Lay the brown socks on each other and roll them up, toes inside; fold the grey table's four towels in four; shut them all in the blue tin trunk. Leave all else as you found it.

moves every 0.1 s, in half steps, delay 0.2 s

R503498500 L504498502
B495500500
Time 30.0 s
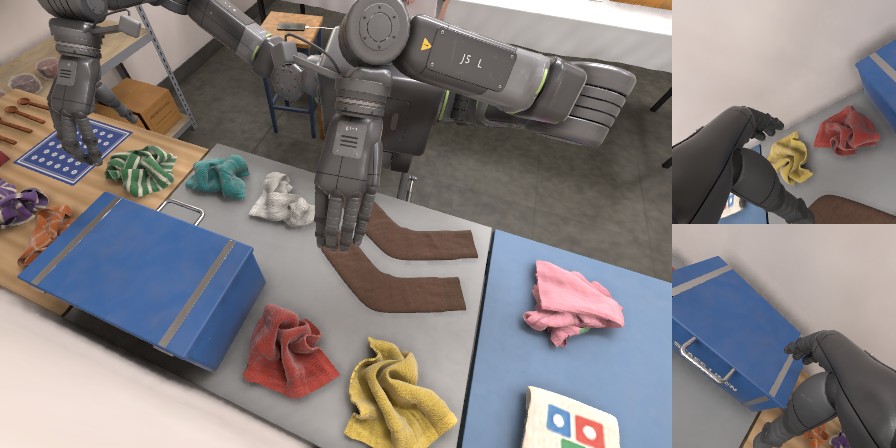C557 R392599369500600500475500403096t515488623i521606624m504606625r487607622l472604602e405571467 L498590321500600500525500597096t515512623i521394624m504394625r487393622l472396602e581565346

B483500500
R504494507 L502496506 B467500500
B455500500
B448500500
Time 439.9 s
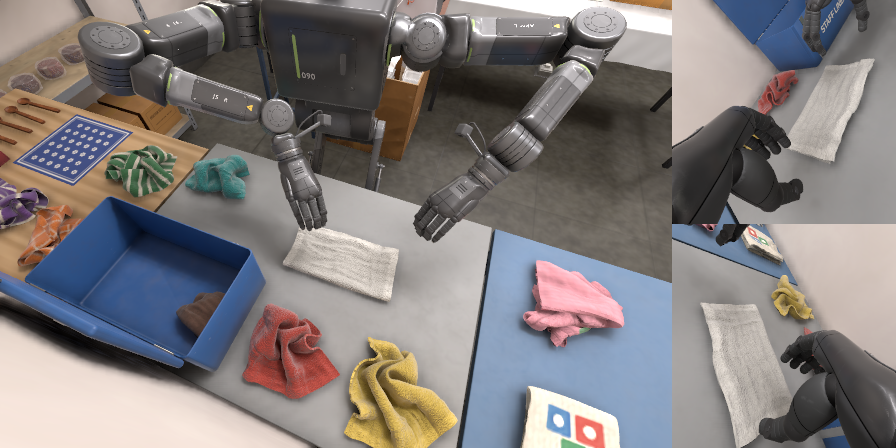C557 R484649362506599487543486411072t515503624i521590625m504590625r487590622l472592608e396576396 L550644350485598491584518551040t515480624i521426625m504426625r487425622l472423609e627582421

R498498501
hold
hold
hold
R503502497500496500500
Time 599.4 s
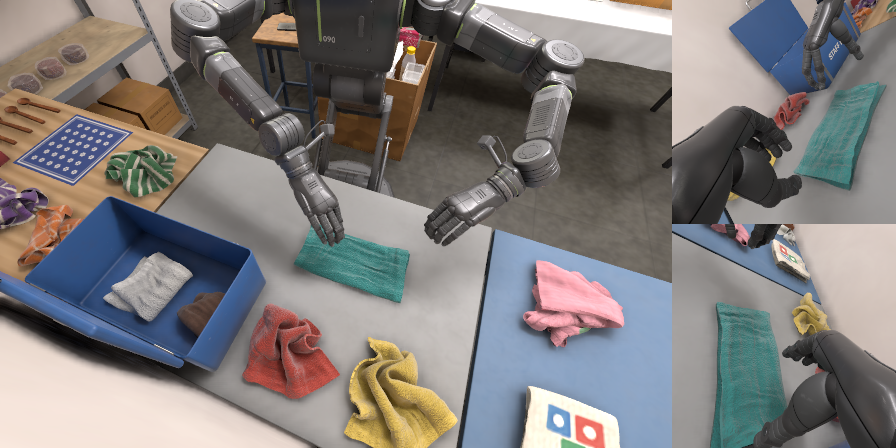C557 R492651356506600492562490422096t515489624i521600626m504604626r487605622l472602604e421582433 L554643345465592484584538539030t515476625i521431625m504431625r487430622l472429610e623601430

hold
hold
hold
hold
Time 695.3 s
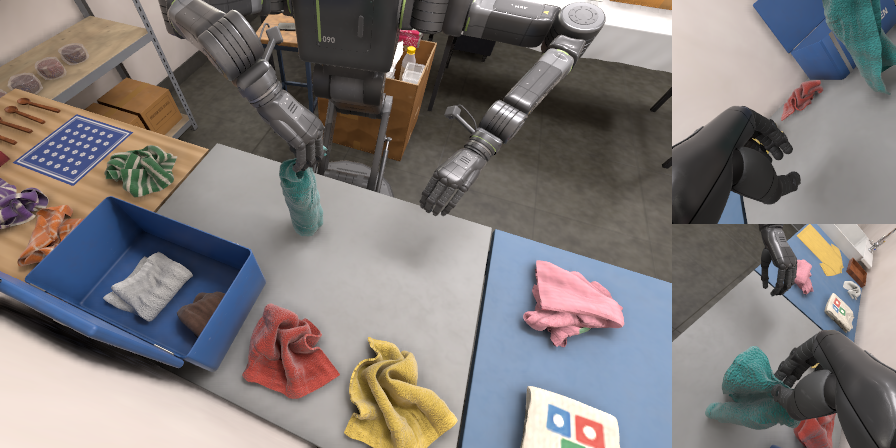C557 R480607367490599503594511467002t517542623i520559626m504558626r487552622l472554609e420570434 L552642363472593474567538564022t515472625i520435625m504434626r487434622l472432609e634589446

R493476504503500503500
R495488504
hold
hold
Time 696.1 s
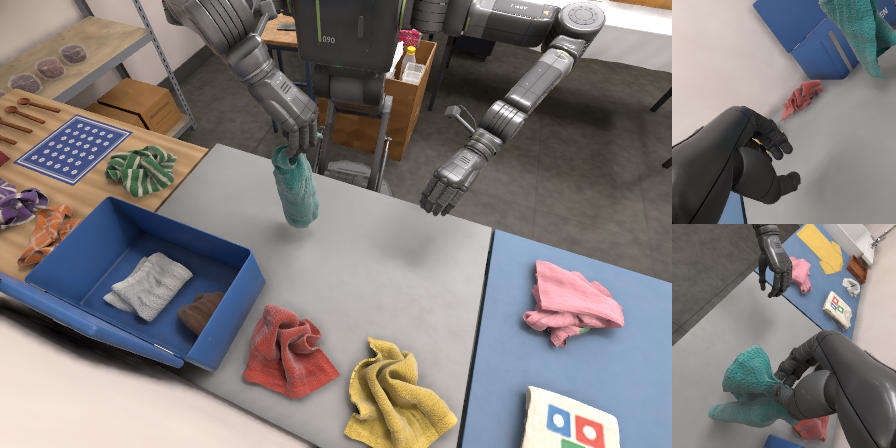C557 R478599367487599505593514466002t517542623i520559626m504558626r487552622l472554609e422566435 L552642363472593474567538564022t515472625i520435625m504434626r487434622l472432609e634589446

hold
hold
hold
hold
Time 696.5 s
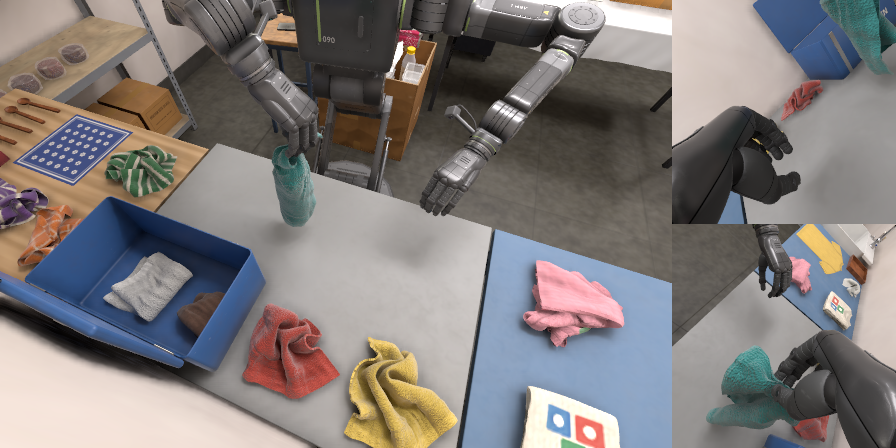C557 R478599367487599505593514466002t517542623i520559626m504558626r487552622l472554609e422566435 L552642363472593474567538564022t515472625i520435625m504434626r487434622l472432609e634589446

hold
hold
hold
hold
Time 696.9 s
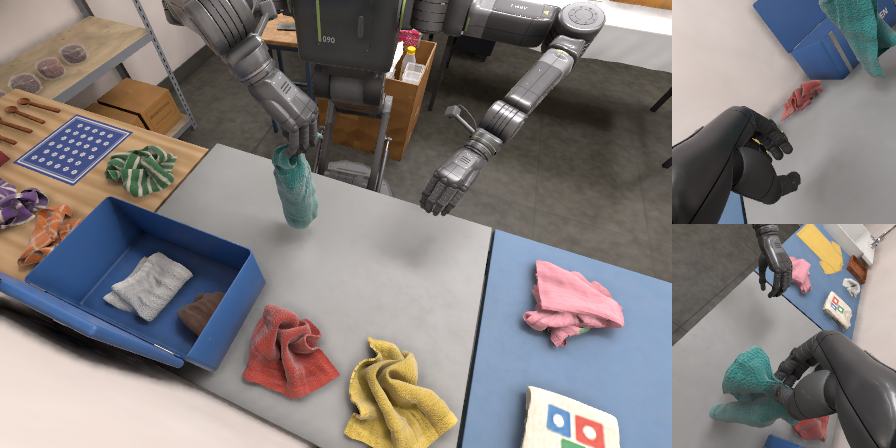C557 R478599367487599505593514466002t517542623i520559626m504558626r487552622l472554609e422566435 L552642363472593474567538564022t515472625i520435625m504434626r487434622l472432609e634589446

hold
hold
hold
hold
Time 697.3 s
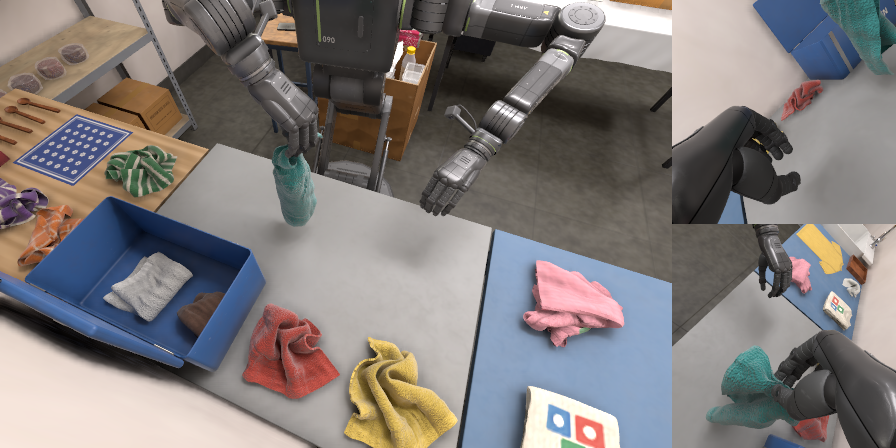C557 R478599367487599505593514466002t517542623i520559626m504558626r487552622l472554609e422566435 L552642363472593474567538564022t515472625i520435625m504434626r487434622l472432609e634589446

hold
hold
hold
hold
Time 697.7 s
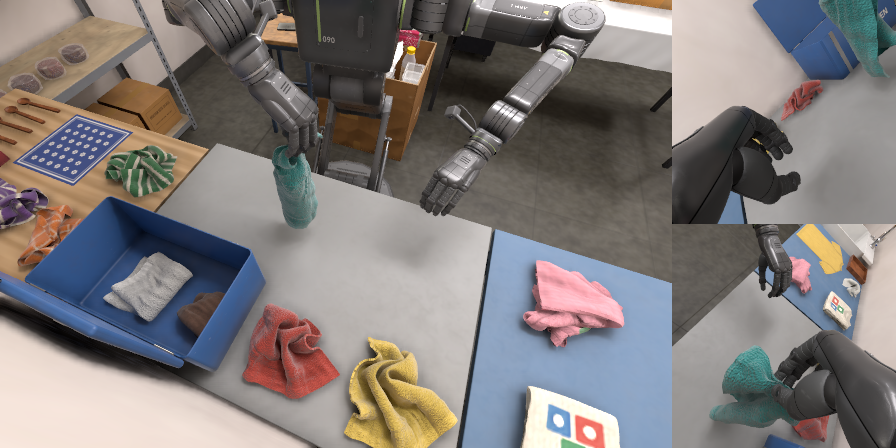C557 R478599367487599505593514466002t517542623i520559626m504558626r487552622l472554609e422566435 L552642363472593474567538564022t515472625i520435625m504434626r487434622l472432609e634589446

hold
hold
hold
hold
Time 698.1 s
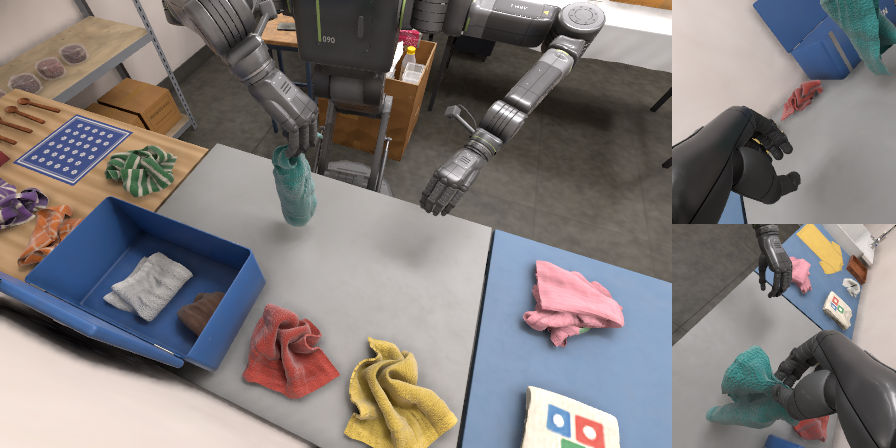C557 R478599367487599505593514466002t517542623i520559626m504558626r487552622l472554609e422566435 L552642363472593474567538564022t515472625i520435625m504434626r487434622l472432609e634589446

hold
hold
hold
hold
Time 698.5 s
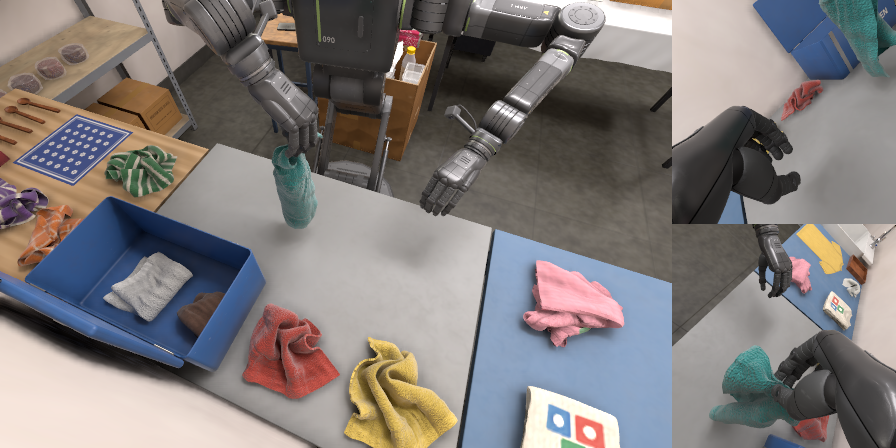C557 R478599367487599505593514466002t517542623i520559626m504558626r487552622l472554609e422566435 L552642363472593474567538564022t515472625i520435625m504434626r487434622l472432609e634589446

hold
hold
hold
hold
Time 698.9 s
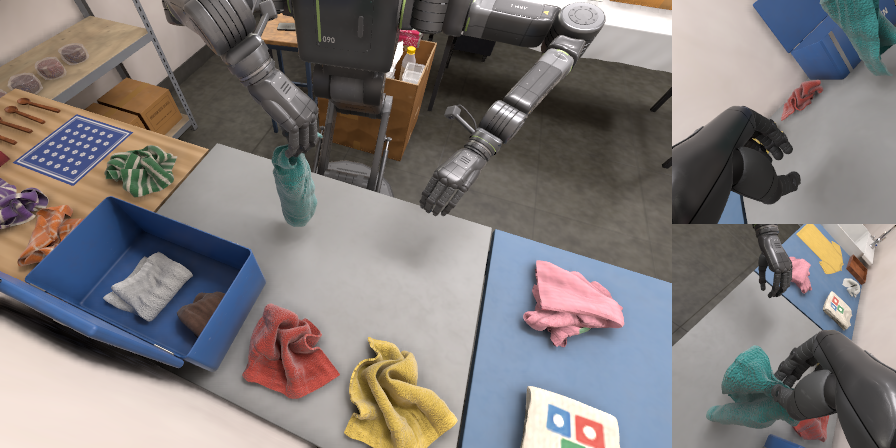C557 R478599367487599505593514466002t517542623i520559626m504558626r487552622l472554609e422566435 L552642363472593474567538564022t515472625i520435625m504434626r487434622l472432609e634589446

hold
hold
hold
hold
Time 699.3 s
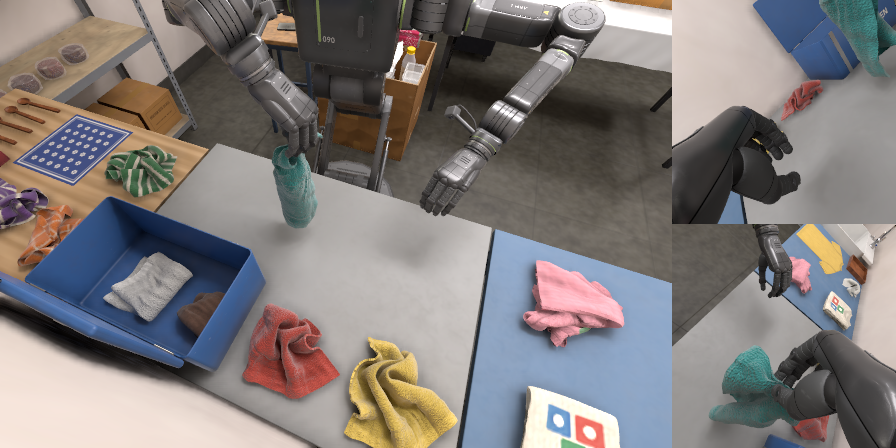C557 R478599367487599505593514466002t517542623i520559626m504558626r487552622l472554609e422566435 L552642363472593474567538564022t515472625i520435625m504434626r487434622l472432609e634589446

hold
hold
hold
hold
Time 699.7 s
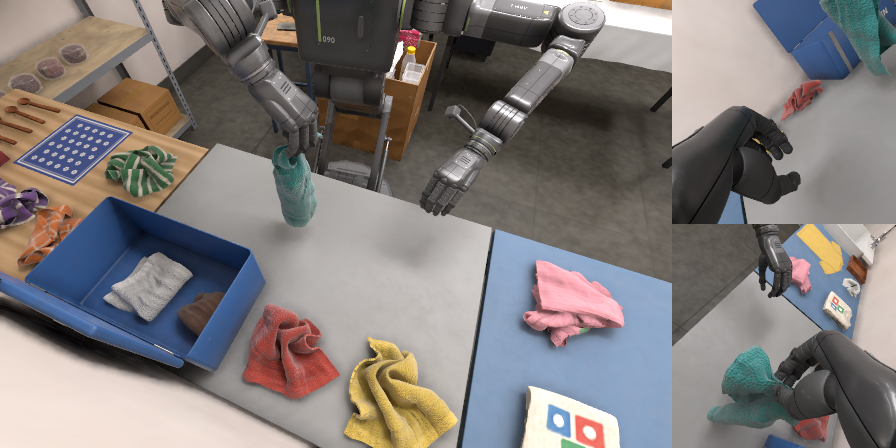C557 R478599367487599505593514466002t517542623i520559626m504558626r487552622l472554609e422566435 L552642363472593474567538564022t515472625i520435625m504434626r487434622l472432609e634589446

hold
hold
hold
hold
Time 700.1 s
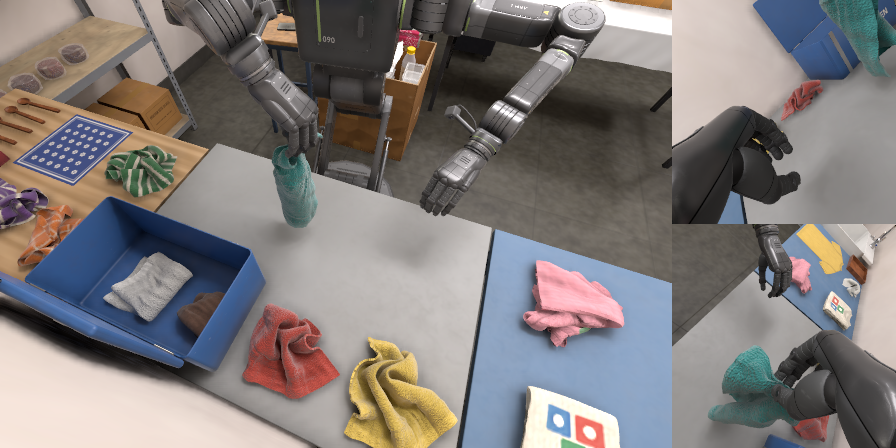C557 R478599367487599505593514466002t517542623i520559626m504558626r487552622l472554609e422566435 L552642363472593474567538564022t515472625i520435625m504434626r487434622l472432609e634589446

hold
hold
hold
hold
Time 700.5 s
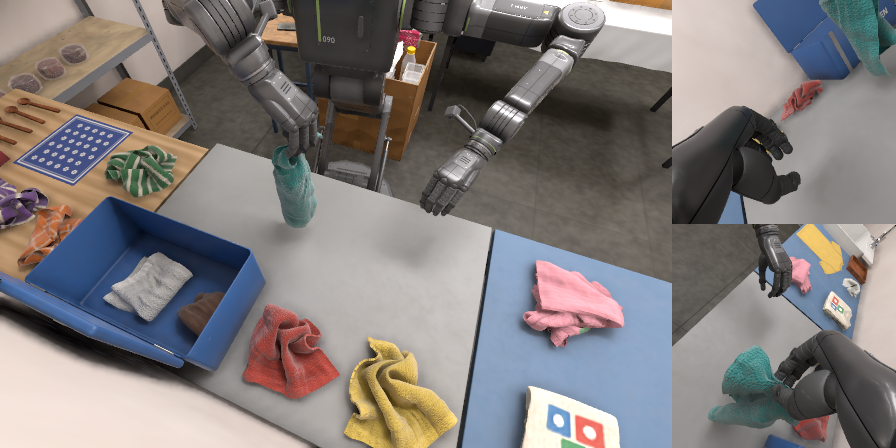C557 R478599367487599505593514466002t517542623i520559626m504558626r487552622l472554609e422566435 L552642363472593474567538564022t515472625i520435625m504434626r487434622l472432609e634589446

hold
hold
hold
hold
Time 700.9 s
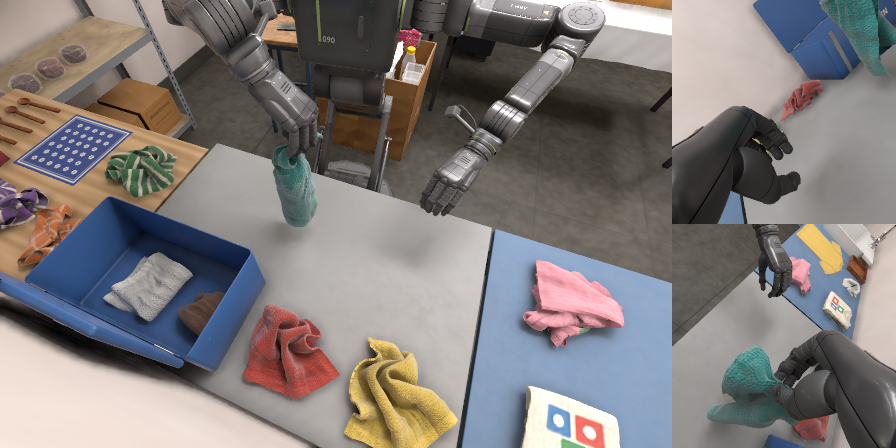C557 R478599367487599505593514466002t517542623i520559626m504558626r487552622l472554609e422566435 L552642363472593474567538564022t515472625i520435625m504434626r487434622l472432609e634589446

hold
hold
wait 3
L493492504501502502500t500501500i501499501m500499500r500498500l500499500
L487486506505504506500t500504500i501496501m500497500r500496500l500496500
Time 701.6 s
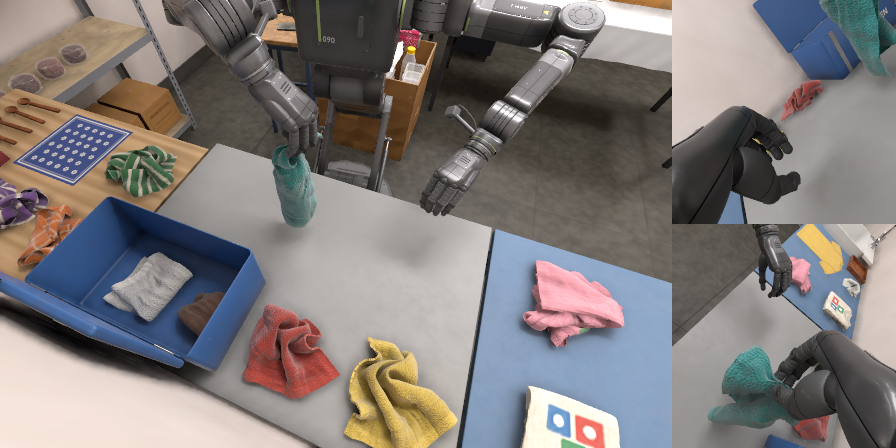C557 R478599367487599505593514466002t517542623i520559626m504558626r487552622l472554609e422566435 L552642363472593474567538564022t515472625i520435625m504434626r487434622l472432609e634589446

L478478508509508511500m500497500
L469470510514512517500i500498500
L461462513515516521500
L458460512517516523500
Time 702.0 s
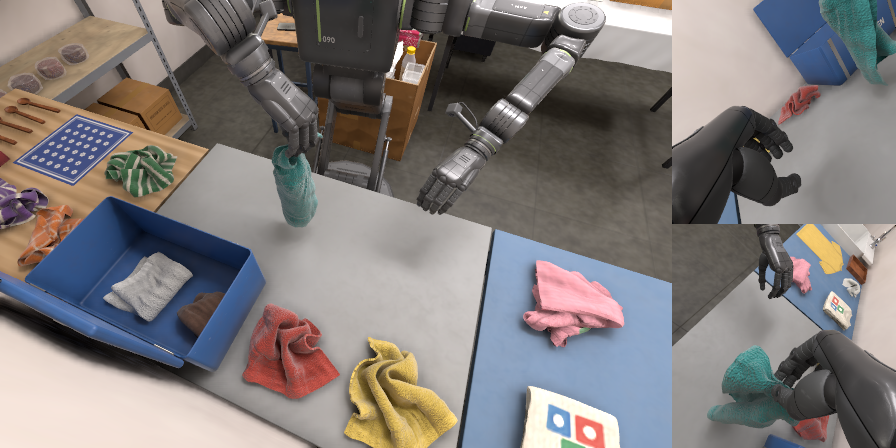C557 R478599367487599505593514466002t517542623i520559626m504558626r487552622l472554609e422566435 L550640363468592478567538564028t515475625i521431626m504432626r487431622l472429609e633589445

L458462512518516524500
L457460511519518526500e486500475
L457460511518518527500e484500472
L455458512517516525500e485508476
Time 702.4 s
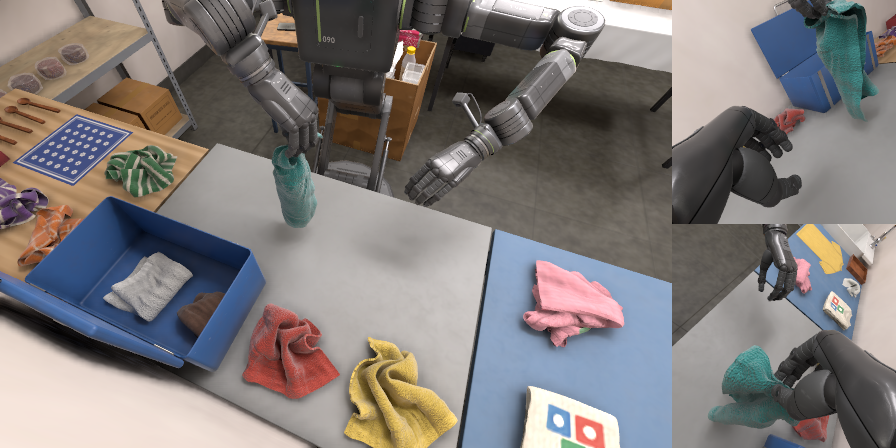C557 R478599367487599505593514466002t517542623i520559626m504558626r487552622l472554609e422566435 L540632366451587495568542560029t515476625i521431626m504431626r487430622l472428609e630589439

L456460514518516524500e483516475
L458460512518516524500e481518472
L459464511517516523500e480520470
Re501494502 L462466511515514521500e481524474
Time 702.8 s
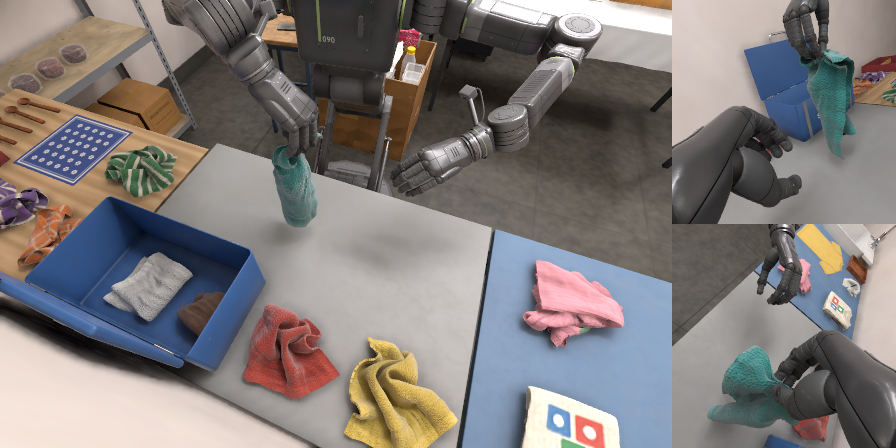C557 R478599367487599505593514466002t517542623i520559626m504558626r487552622l472554609e422566435 L532625368438578510567546558029t515476625i521431626m504431626r487430622l472428609e628590435

L471474509512510516500e484522482
L481482509508506512500e488514486
L490492506e493510492
hold
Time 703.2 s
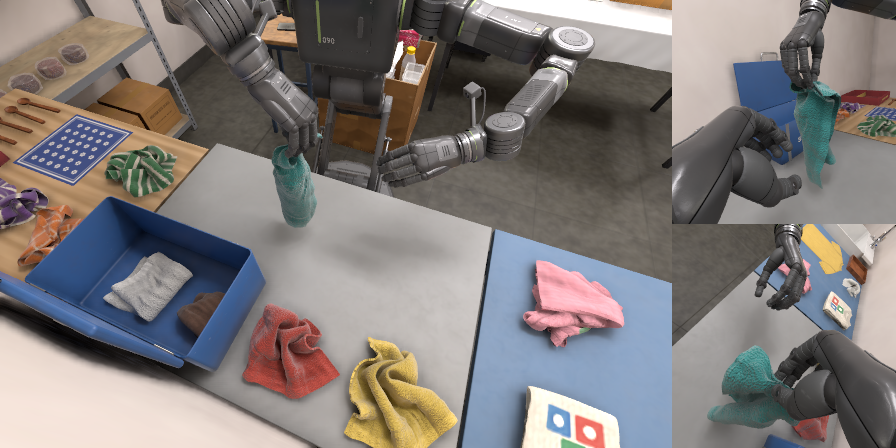C557 R478599367487599505593514466002t517542623i520559626m504558626r487552622l472554609e422565435 L524618371429566525566550557029t515476625i521431626m504431626r487430622l472428609e624595430

L498498501500500500500
hold
hold
hold
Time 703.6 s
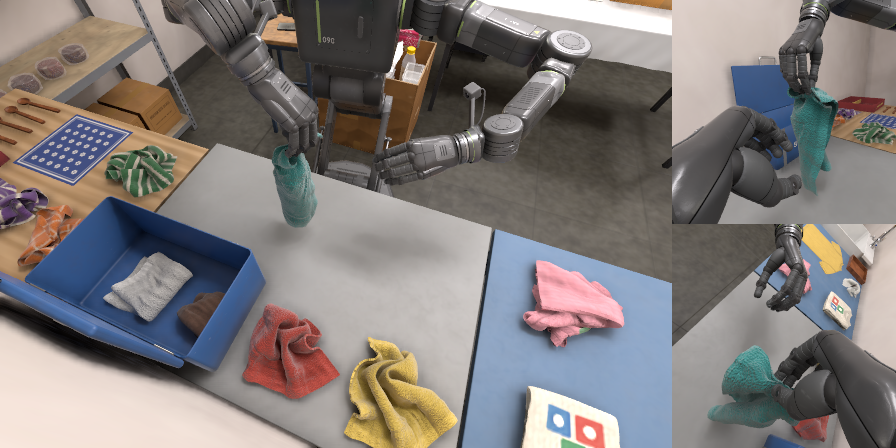C557 R478599367487599505593514466002t517542623i520559626m504558626r487552622l472554609e422565435 L524617371428564526565550557029t515476625i521431626m504431626r487430622l472428609e624596430

hold
L495498504
hold
hold
hold
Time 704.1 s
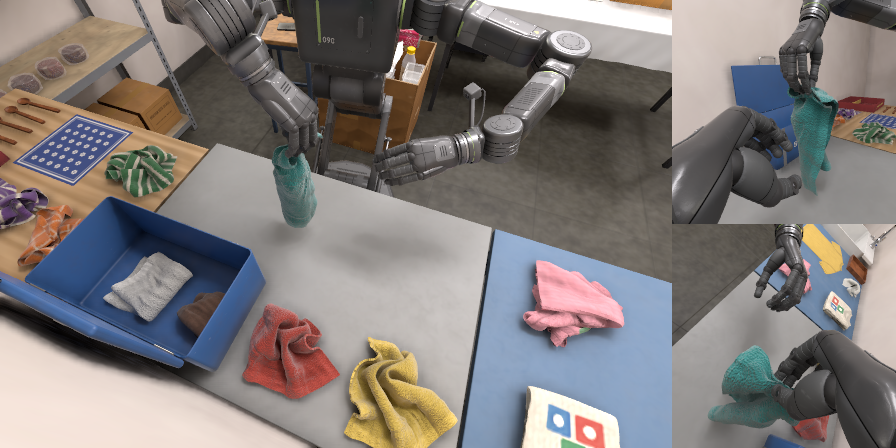C557 R478599367487599505593514466002t517542623i520559626m504558626r487552622l472554609e422565435 L523617371428564526565550557029t515476625i521431626m504431626r487430622l472428609e624596430

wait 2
R500494503497504500500 L500498503503500500500
R500490503497508500500 L498500501504498499500
R501484502499516498500 L497504500508496501500e497508497
R501482502499522498500 L497506497511494501500
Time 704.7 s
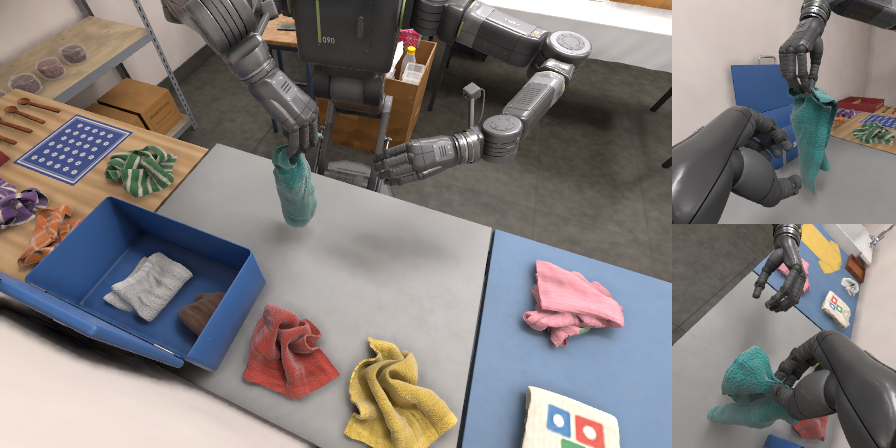C557 R478599367487599504592513463002t516542623i520559626m504558626r487552622l472554609e422565435 L523618371428564527565549558029t515476625i521431626m504431626r487430622l472428609e623596430

R504478502497526497500 L499508496514492501500
R504474502497528497500 L497508497514492501500e498512501
R504474502497528497500 L499510498516492500500e498516501
R506474500497530497500 L497510497516492500500
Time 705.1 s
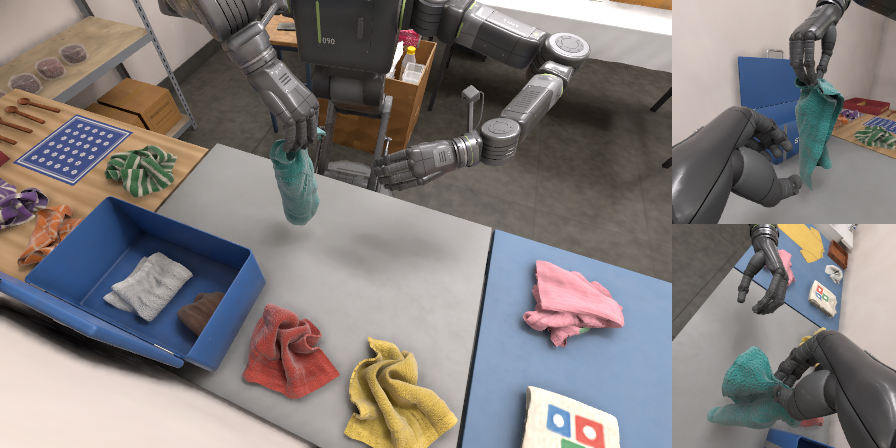C557 R479596367490599505586512450002t516542623i520559626m504558626r487552622l472554609e421563436 L523619370426561529562545564029t515476625i521431626m504431626r487430622l472428609e623597429

R506478500497530497500 L497510497514492501500
R506476500497530497500 L496508495514492501500
R504474502497528497500 L497510497517492501500e498512501
R504474502497528497500 L497510497517492501500e498514501
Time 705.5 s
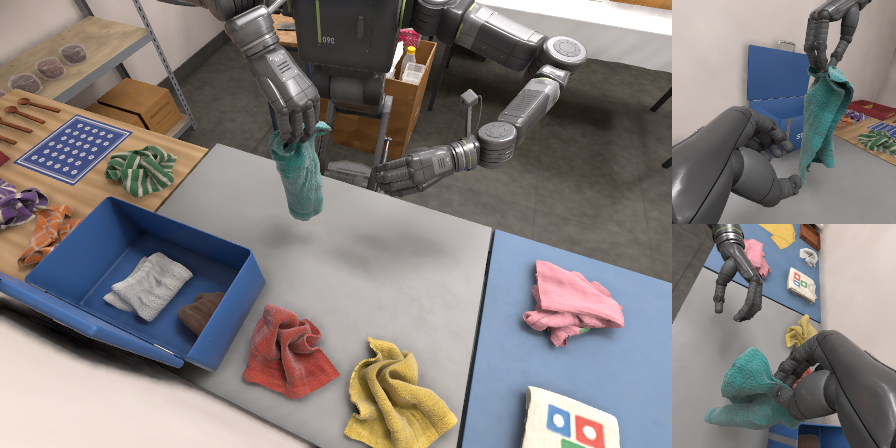C557 R481591366493600506572509431001t515542623i520558626m504558626r487552622l472554609e420557439 L523622369424557531558537573029t515476625i521431626m504431626r487430622l472428609e623599430

R504474502496528495500 L497510497516492500500e498512501
R504478502497530497500 L499508496514492501500
R504476502496530498500 L497510497514490501500
R504478502497528500500e513472512 L496510498514490504500
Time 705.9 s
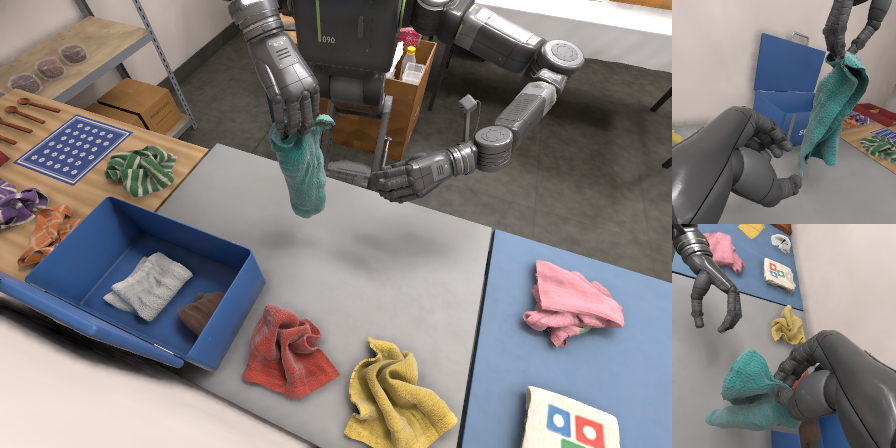C557 R482586366497600505557506418001t514542622i520558626m505558626r487552622l472554609e420553442 L522624368422553533553529580029t515476625i521431626m504431626r487430622l472428609e623601430

R504478502497528500500e516470513 L494512500514490504500
R504480502499530498500m500491496e518472511 L492512499514490504500e500516503
R504480502497530500500 L492512499514488504500e500514503
R504482502497530500500 L490512501514488504500e500514503
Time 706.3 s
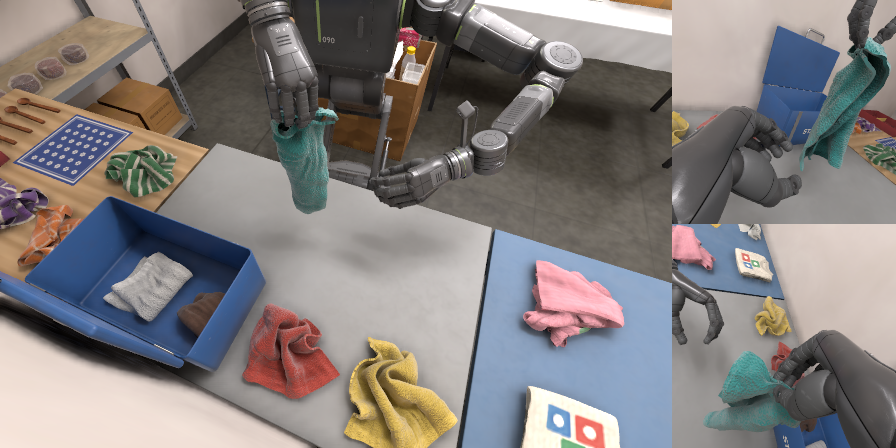C557 R484582366498600504539504408001t514542622i520558626m504559626r487552622l472554609e423547444 L522627367418547533547522586029t515476625i521431626m504431626r487430622l472428609e623603430

R504480502497528500500 L492510499514488504500e500512503
R503482503497528500500 L492510499512488505500e500512503
R503482503497530500500 L490510501514488507500e500510503
R503482503497530500500 L490512501515488505500e498510501
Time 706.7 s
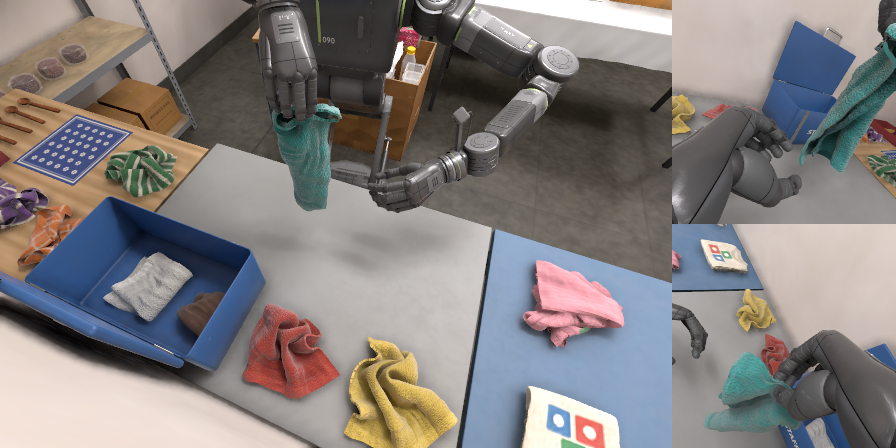C557 R485579365499600502520502402001t513542622i520558626m504559626r487552622l472554609e427542446 L520629366414541530539515591029t515476625i521431626m504431626r487430622l472428609e623606431

R504480502497530500500 L490512501514488504500e498510501
R503480500497528500500 L492512499514488504500e498510501
R504482502497528500500 L492510499512490505500e498510501
R503484503499526498500 L492508499511490504500e498508501
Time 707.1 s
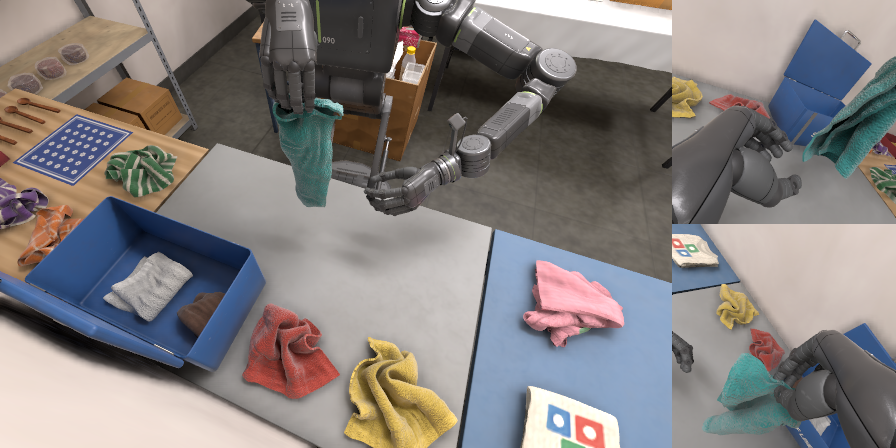C557 R486576365500600501499501400001t513542622i521558626m504559626r487552622l472554609e432538447 L518632366410535526530506595029t515476625i521431626m504431626r487430622l472428609e623607431

R500488503500520500500 L493506501510492502500
R500490503500512500500 L494502502
R500494503 L496500501503498500500
L497498503
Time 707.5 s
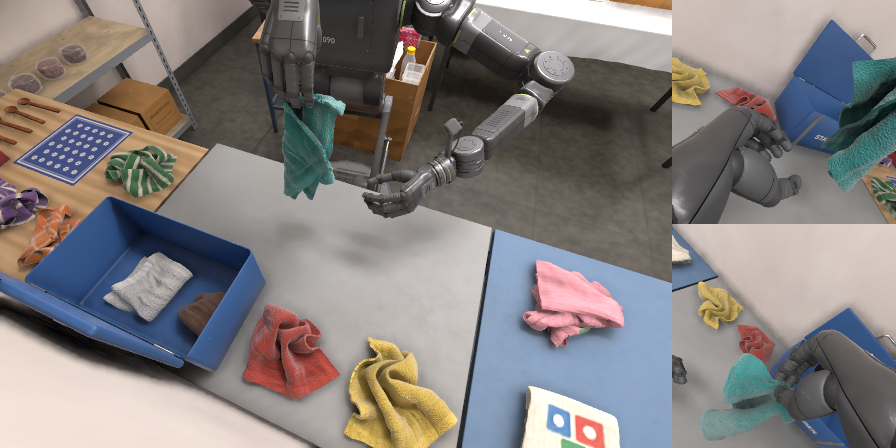C557 R486573365500600500485500401001t513542622i521557625m504559626r487552622l472554609e436536448 L517633365408531524525500597029t515476625i521431626m504431626r487430622l472428609e622608431

hold
hold
hold
hold
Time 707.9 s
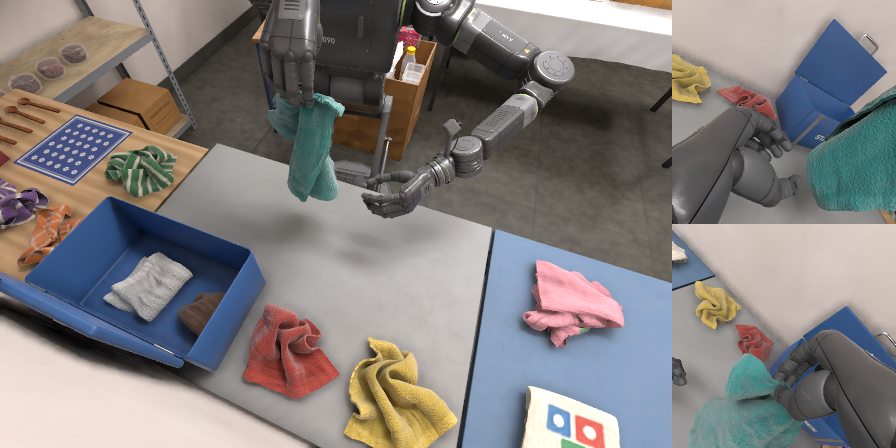C557 R486573365500600500484500401001t513542622i521557625m504559626r487552622l472554609e437536448 L517634365408531524525500597029t515476625i521431626m504431626r487430622l472428609e622608431

hold
hold
R498496504499502498500
hold
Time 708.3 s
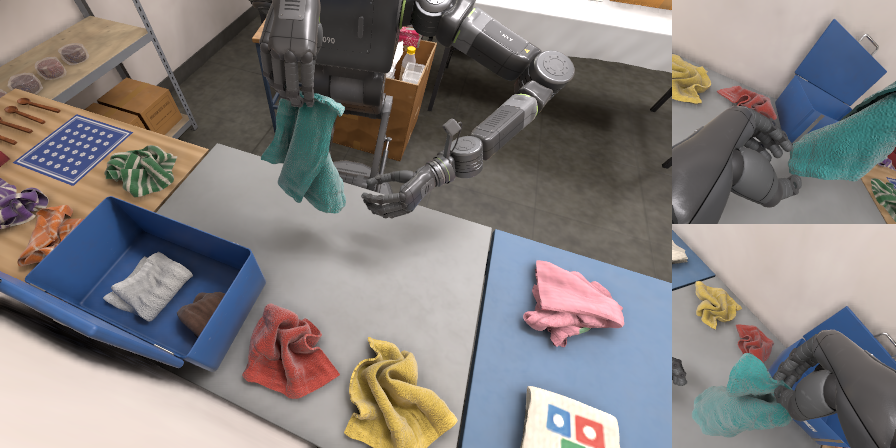C557 R486573365500600500484500401001t513542622i521557625m504559626r487552622l472554609e437536448 L517634365408531524525500597029t515476625i521431626m504431626r487430622l472428609e622608431

hold
hold
hold
hold
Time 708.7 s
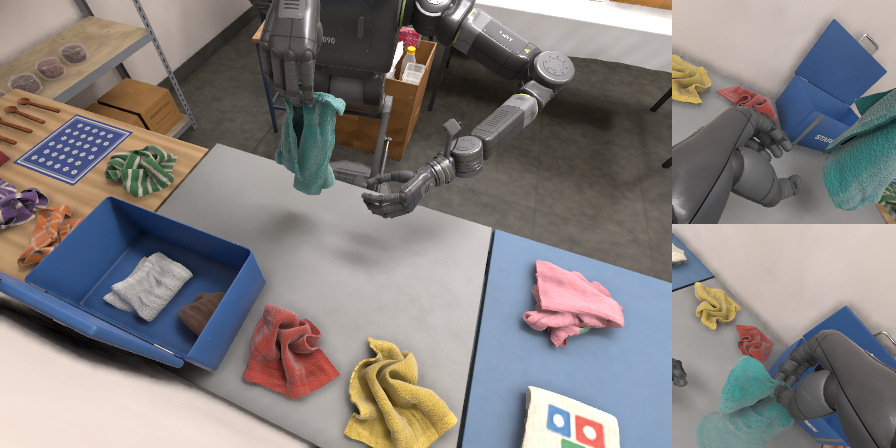C557 R486573365501600500484500401001t513542622i521557625m504559626r487552622l472554609e437536448 L517634365408531524525500597029t515476625i521431626m504431626r487430622l472428609e622608431

hold
hold
hold
hold
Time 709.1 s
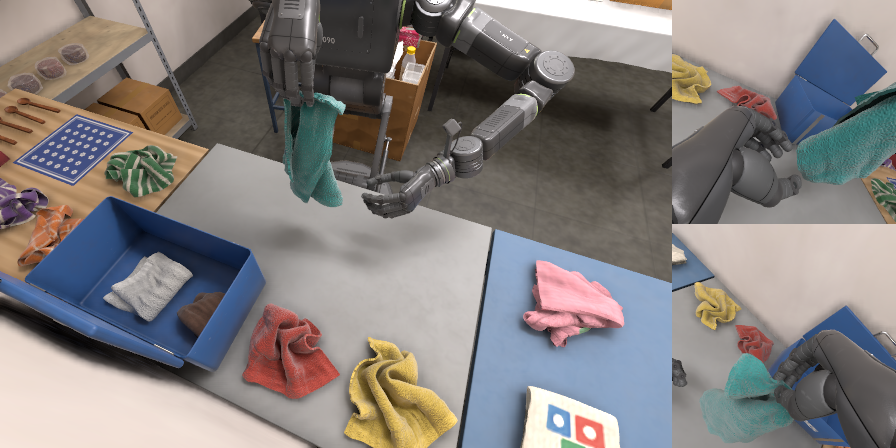C557 R486573365501600500484500401001t513542622i521557625m504559626r487552622l472554609e437536448 L517634365408531524525500597029t515476625i521431626m504431626r487430622l472428609e622608431

hold
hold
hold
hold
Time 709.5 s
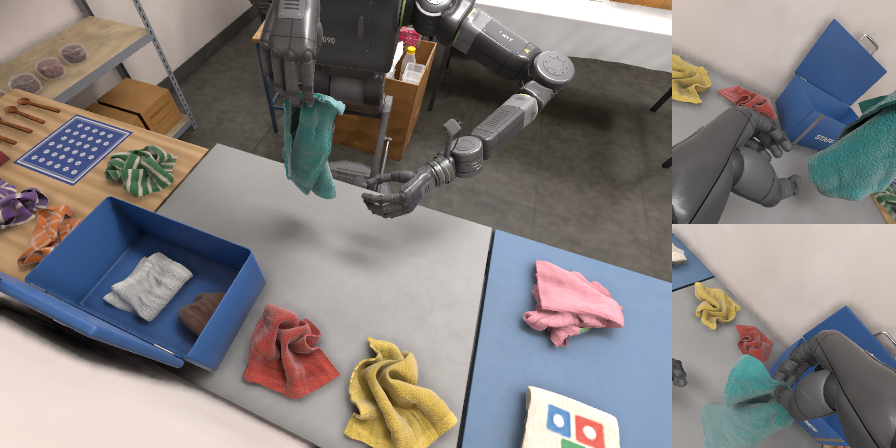C557 R486573365501600500484500401001t513542622i521557625m504559626r487552622l472554609e437536448 L517634365408531524525500597029t515476625i521431626m504431626r487430622l472428609e622608431

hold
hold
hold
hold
